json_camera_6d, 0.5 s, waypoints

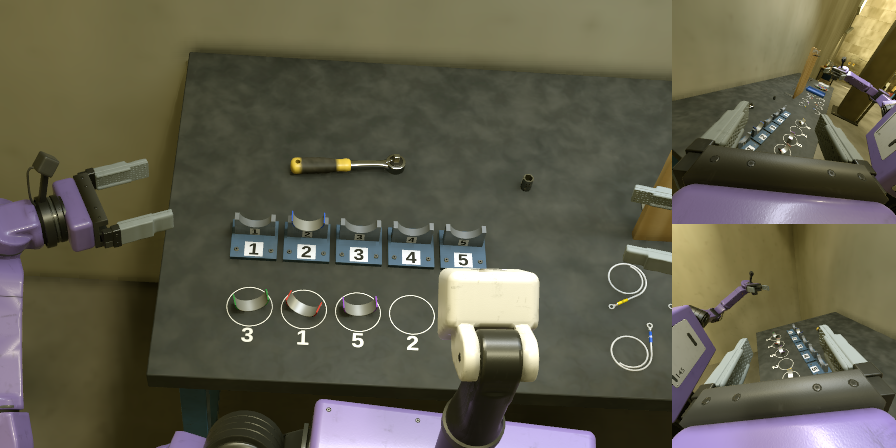R 411 0 1528, -97 -20 16, 26 -79 56, 94. L -250 -40 1520, 90 -25 34, 42 68 -60, 94. Camera 1516, 6 -59 -81
{"right": {"position": [0.411, 0.000, 1.528], "rotation": [-0.008, -0.585, -0.811, 0.257, -0.785, 0.563], "gripper": 0.094}, "left": {"position": [-0.250, -0.040, 1.520], "rotation": [0.079, -0.691, -0.718, 0.420, 0.677, -0.605], "gripper": 0.094}}

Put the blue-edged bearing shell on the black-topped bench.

{"right": {"position": [0.411, 0.000, 1.528], "rotation": [-0.008, -0.585, -0.811, 0.257, -0.785, 0.563], "gripper": 0.094}, "left": {"position": [-0.234, -0.045, 1.538], "rotation": [0.155, -0.689, -0.708, 0.385, 0.702, -0.599], "gripper": 0.048}}
